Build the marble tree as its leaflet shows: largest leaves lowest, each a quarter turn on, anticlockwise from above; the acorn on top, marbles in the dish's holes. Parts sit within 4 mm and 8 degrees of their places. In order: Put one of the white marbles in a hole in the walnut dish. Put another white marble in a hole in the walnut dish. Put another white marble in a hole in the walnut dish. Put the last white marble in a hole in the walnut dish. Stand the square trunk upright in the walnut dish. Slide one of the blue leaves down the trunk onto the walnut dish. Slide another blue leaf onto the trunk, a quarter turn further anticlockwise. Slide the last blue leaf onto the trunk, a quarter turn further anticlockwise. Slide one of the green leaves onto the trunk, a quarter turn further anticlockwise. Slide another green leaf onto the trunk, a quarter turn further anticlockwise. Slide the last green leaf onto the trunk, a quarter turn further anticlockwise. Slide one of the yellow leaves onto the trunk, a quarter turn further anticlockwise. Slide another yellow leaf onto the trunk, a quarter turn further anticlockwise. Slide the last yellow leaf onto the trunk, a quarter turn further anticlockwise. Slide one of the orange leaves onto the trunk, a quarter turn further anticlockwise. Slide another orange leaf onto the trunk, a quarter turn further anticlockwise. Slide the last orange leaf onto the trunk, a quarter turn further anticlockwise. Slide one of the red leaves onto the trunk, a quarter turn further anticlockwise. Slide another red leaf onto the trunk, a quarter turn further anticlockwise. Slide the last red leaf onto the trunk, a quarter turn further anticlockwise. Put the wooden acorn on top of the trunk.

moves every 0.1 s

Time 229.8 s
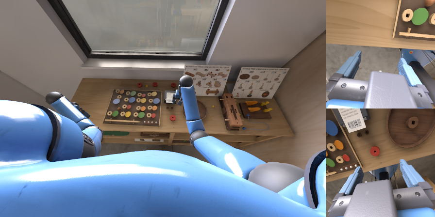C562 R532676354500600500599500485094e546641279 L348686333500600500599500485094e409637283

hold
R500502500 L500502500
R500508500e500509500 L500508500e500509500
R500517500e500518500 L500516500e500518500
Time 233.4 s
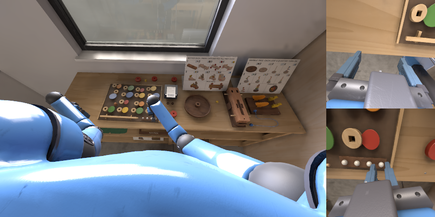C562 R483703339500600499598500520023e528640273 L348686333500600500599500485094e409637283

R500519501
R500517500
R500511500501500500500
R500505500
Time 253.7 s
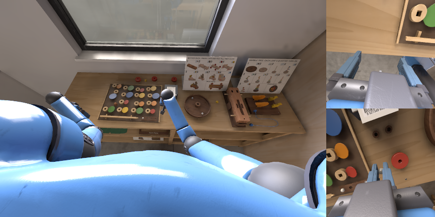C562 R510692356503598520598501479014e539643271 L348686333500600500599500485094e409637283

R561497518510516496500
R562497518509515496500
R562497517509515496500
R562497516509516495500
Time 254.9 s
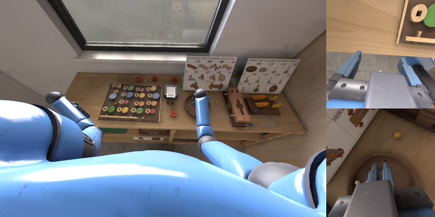C562 R590693376548579538562500422014e556644273 L348686333500600500599500485094e409637283

R520514503503504497500
R508509501
R501504500
hold
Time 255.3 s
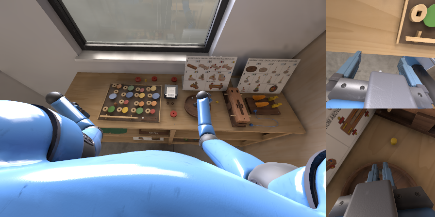C562 R596697376551577538560500420014e558643275 L348686333500600500599500485094e409637283

hold
hold
R500503500
R500508501
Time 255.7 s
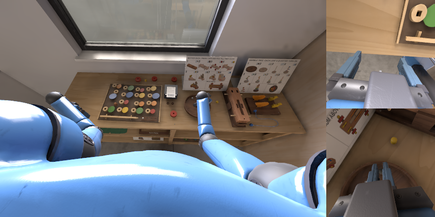C562 R596698377551577538560500420014e558643275 L348686333500600500599500485094e409637283

R500513501
R499515500
R499513500
R500509501
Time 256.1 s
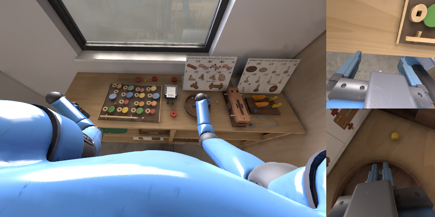C562 R596704377551577538560500420014e558642276 L348686333500600500599500485094e409637283

R500505500
hold
hold
R500499500
R500499500500501499510
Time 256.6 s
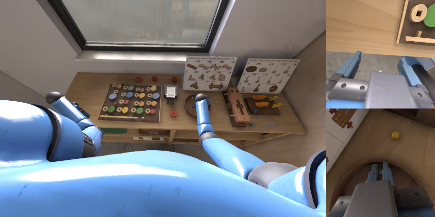C562 R596705377551577538560500420014e558642277 L348686333500600500599500485094e409637283

R500499500500501499509
R500500500500500500500
hold
hold
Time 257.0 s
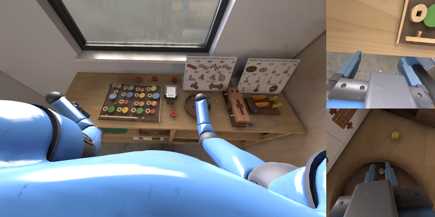C562 R596705377552577538559500419023e558642277 L348686333500600500599500485094e409637283

hold
R500499500
R500494500
R500487499
R499480497499499501500
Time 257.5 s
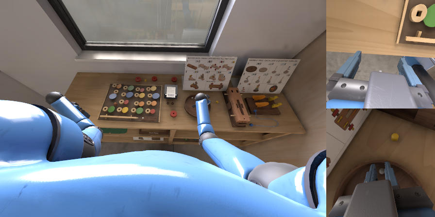C562 R596702377552577538559500419023e558642276 L348686333500600500599500485094e409637283

R498477492498499502500
R496482480496498505500
R493489466494495508500
R493496452491493511500
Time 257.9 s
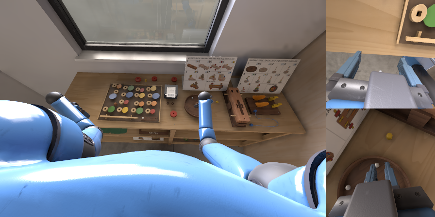C562 R594695368544582536563500422023e558646267 L348686333500600500599500485094e409637283

R493499443489491512500
R494499439489490511500
R494497439489489510500
R495495439489489509500
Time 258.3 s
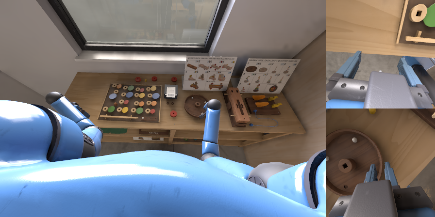C562 R590693343525593527574500433023e557651250 L348686334500600500599500485094e409637283

R495493441490490508500
R495493447491491507500
R496493455492493505500
R498496469494495503500
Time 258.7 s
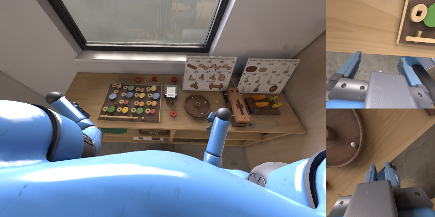C562 R588690320512598518583500444023e554652237 L348686334500600500599500485094e409637283

R499498482496497502500
R500499492
R500500497
hold
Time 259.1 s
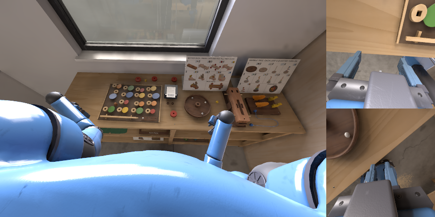C562 R588689315510598515584500446023e553652234 L348686333500600500599500485094e409637283

hold
hold
B501505501
B503514502
B505524503
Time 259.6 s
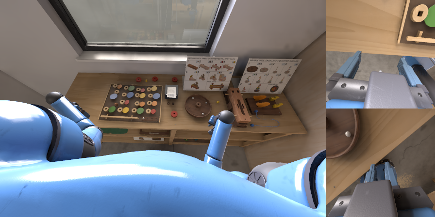C562 R587690315509598515584500446023e551652235 L347685334500600500599500485094e407637284

B507532505
B509540507
B510547508
B511553508
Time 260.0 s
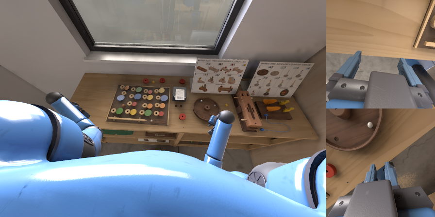C562 R588690314510598515584500446023e553652234 L348686333500600500599500485094e409637283

B512557509
B512560509
B512561510
B513560510
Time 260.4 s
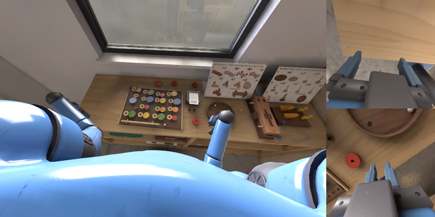C562 R588690314510598514584500446023e553652234 L348686333500600500599500485094e409637283

B513559509
B512555508
B510550508
B509543507
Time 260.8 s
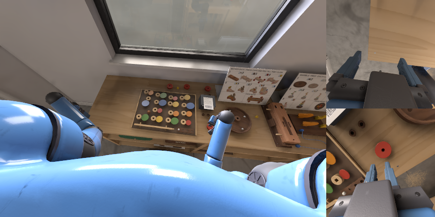C562 R588689314510598514584499446023e554652234 L348686333500600500599500485094e410637283

B508536506
B506528505
B504518503
B502508501
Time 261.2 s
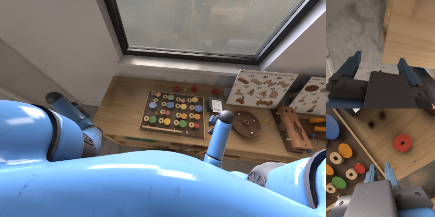C562 R588689314510598514584499446023e555652234 L348687333501600500599499485094e411637283

hold
B500501500
B500502500
B500503500
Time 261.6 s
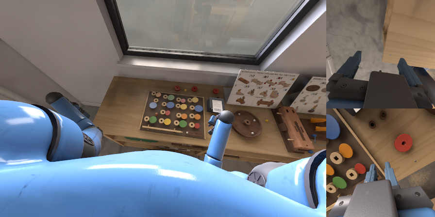C562 R587690315509598515584500446023e552652235 L347685334500600500599500485094e408637284

B501504501
B502506501
B502507501
B501507501
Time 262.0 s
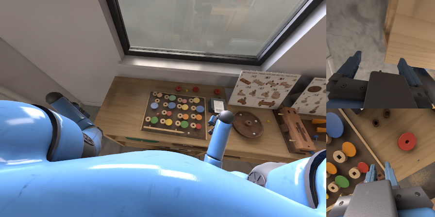C562 R588689314510598514584500446023e553652234 L348686333500600500599500485094e409637283

B501507501
B502507501
B502508501
B502509502
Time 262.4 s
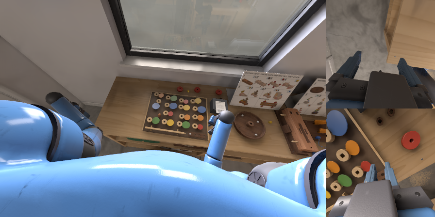C562 R588690315510598515584500446023e553652234 L348686334500600500599500485094e409637284

B502510502
B502510502
B502511501
B502511501
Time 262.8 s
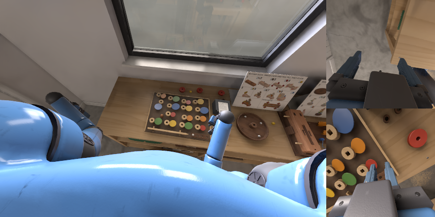C562 R588690314510598514584500446023e553652234 L348686333500600500599500485094e409637283

B502510502
B502510502
B503510501
B502510501
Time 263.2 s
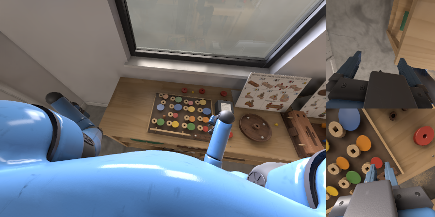C562 R588690315510598515584500446023e553652234 L348686334500600500599500485094e409637283

B502509502
B502509502
B502508501
B501508501
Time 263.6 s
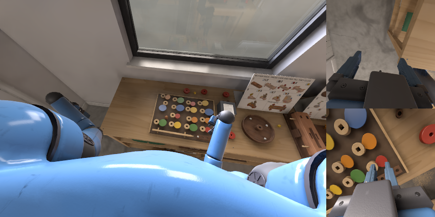C562 R588689314510598514584500446023e553652234 L348686333500600500599500485094e409637283

B502507501
B502506501
B501505501
B501505501
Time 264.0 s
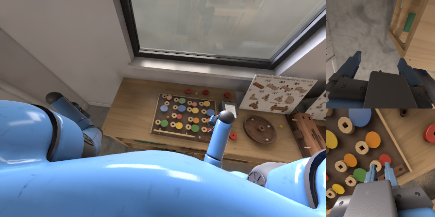C562 R588690314510598514584500446023e553652234 L348686333500600500599500485094e409637283

B501504501
B500503500
hold
hold
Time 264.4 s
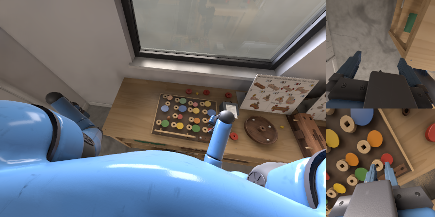C562 R588689314510598514584500446023e553652234 L348686333500600500599500485094e409637283

hold
B501501501
hold
B500502500
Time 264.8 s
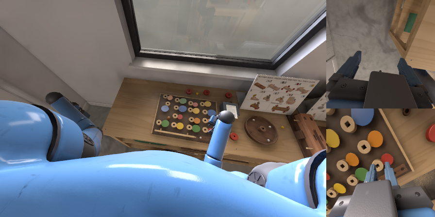C562 R588690315510598515584500446023e553652234 L348686334500600500599500485094e409637283

hold
B501502500
B501502501
B501503501
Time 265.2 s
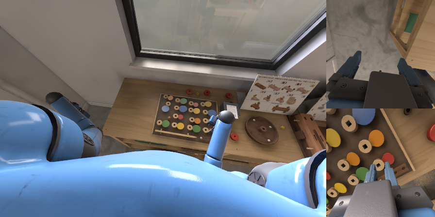C562 R588689315510598515584500446023e553652234 L348686334500600500599500485094e409637284

B501503500
B501504500
B500504501
B500504501
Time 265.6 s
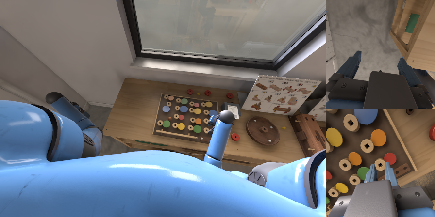C562 R588690314510598514584500446023e553652234 L348686333500600500599500485094e409637283

B501504501
B501505501
B501505500
B501505500
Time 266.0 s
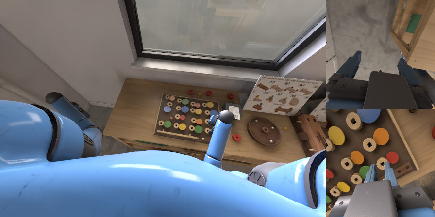C562 R588690314510598514584500446023e553652234 L348686333500600500599500485094e409637283

B502505501
B501505501
B501505501
B501505501
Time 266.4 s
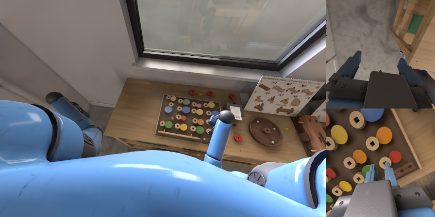C562 R588690314510598514584500446023e553652234 L348686333500600500599500485094e409637283

B501505501
B501505501
B501506501
B501505501
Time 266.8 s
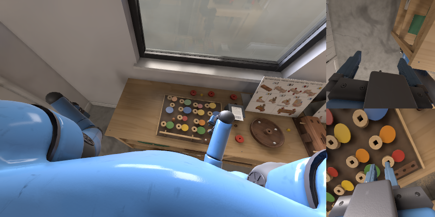C562 R588690314510598514584500446023e553652234 L348686333500600500599500485094e409637283

B501505500
B501505500
B501505501
B501504501
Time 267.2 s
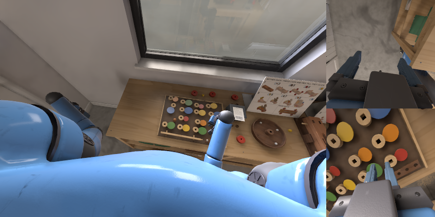C562 R588690314510598514584500446023e553652234 L348686333500600500599500485094e409637283

B501504501
B501504501
B501503500
B501503500
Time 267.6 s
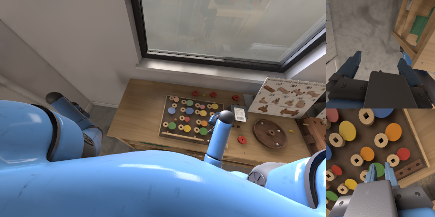C562 R588689314510598514584500446023e553652234 L348686333500600500599500485094e409637283

B501503501
B501503501
hold
B500502500
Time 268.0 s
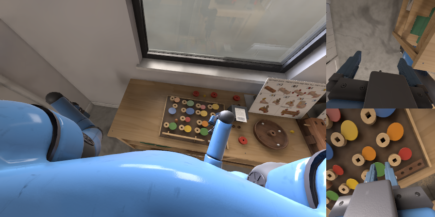C562 R588690314510598514584500446023e553652234 L348686333500600500599500485094e409637283

hold
hold
B500501500
hold
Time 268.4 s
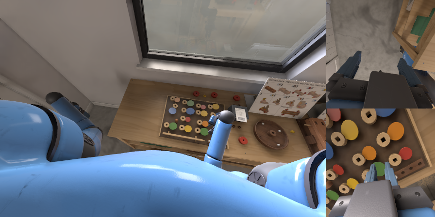C562 R588690315510598515584500446023e553652234 L348686334500600500599500485094e409637283

hold
hold
hold
R500500499
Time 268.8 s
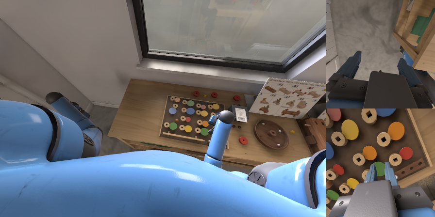C562 R588690314510598514584500446023e553652234 L348686333500600500599500485094e409637283

R500502495499499501500
R499505488498498502500
R498510477495497503500
R497513468493495504500
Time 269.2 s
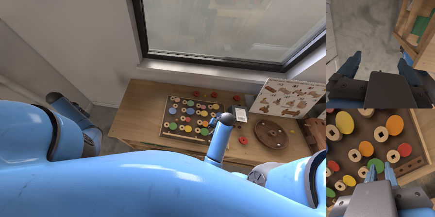C562 R587692309506599511586500448023e552652231 L348686333500600500599500485094e409637283

R497514463492494504500
R497513465493494503500
R497511475495495502500
R498509486497497502500
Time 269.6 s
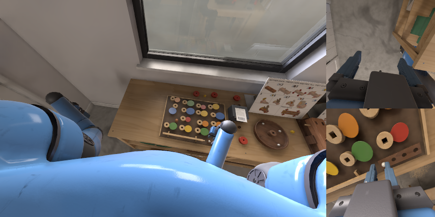C562 R586698295501600501590500456023e548651225 L348686334500600500599500485094e409637284

R500505494
R500502498499500500500
R500500500
hold
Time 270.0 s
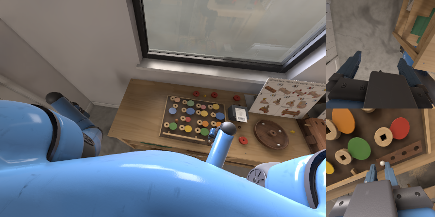C562 R586699293500600500590500457023e547651224 L348686333500600500599500485094e409637283

R500500500
R501504499
R503510499
R503516499
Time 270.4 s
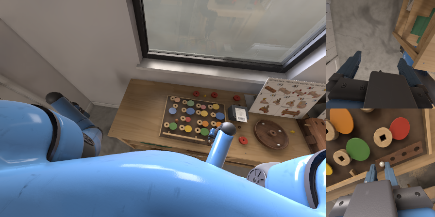C562 R586701293500600500590500457023e547651224 L348686333500600500599500485094e409637283

R502520499
R501518499
R500512500
R500506500
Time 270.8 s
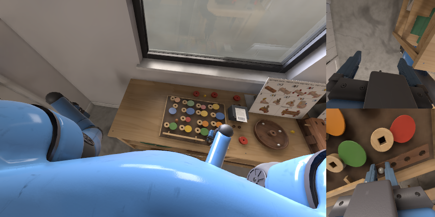C562 R587709293500600500590500457023e547651224 L348686333500600500599500485094e409637283

hold
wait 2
R500499500500500500477
hold
hold
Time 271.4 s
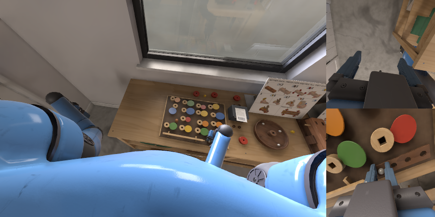C562 R587709293500600500590500457016e547651224 L348686333500600500599500485094e409637283

hold
hold
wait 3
R500496500
R500489500
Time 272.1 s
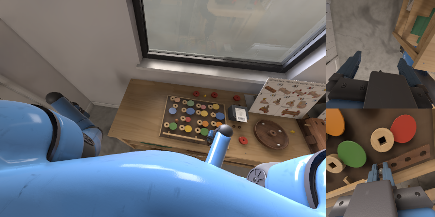C562 R587709293500600500590500457014e547651224 L348686333500600500599500485094e409637283

R503482500
R508477500500501500500
R521476502500504500500
R539477505500507500500
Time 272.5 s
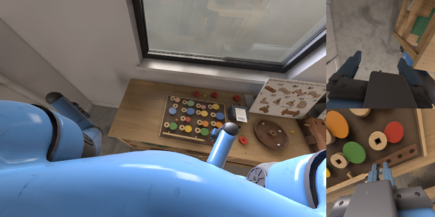C562 R591699293500600500589500454014e548651227 L348686334500600500599500485094e409637284

R554481507500509500500
R562488507501510499500
R565493506501511498500
R566494506501512498500
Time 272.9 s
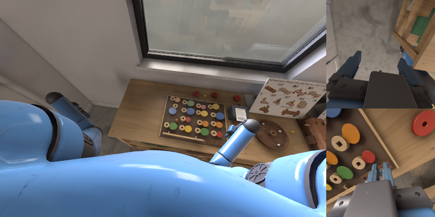C562 R617693296501600502581500441014e560651241 L348686333500600500599500485094e409637283

R566494506502512498500
R566495505502512497500
R566496505502512496500
R567496505503512496500
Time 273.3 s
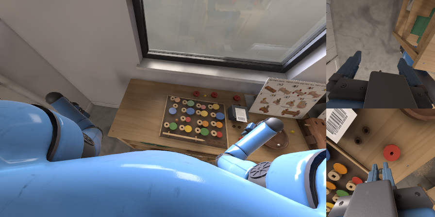C562 R646691298504600504569500428014e578647252 L348686333500600500599500485094e409637283

R567496504504512495500
R567497504504512494500
R563502503504511494500
R556509502503510494500
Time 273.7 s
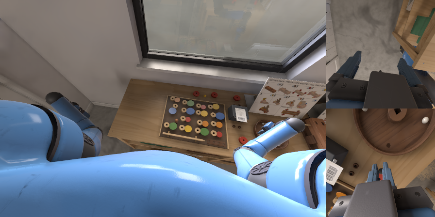C562 R675690300512599508555500417014e597638258 L348686333500600500599500485094e409637283

R541513501503507495500
R522514501502504496500
R509512500
hold
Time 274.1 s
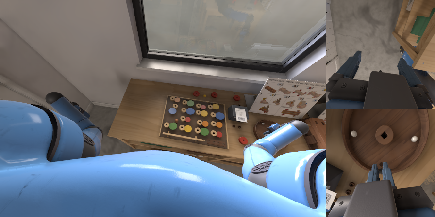C562 R687696300517598510549500413014e604633260 L348686333500600500599500485094e409637283

hold
hold
hold
R500506501
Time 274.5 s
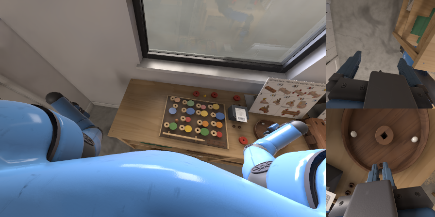C562 R687696300518598510549500413014e604633260 L348686333500600500599500485094e409637283

R500512501
R500516500
R500519500
R500517500
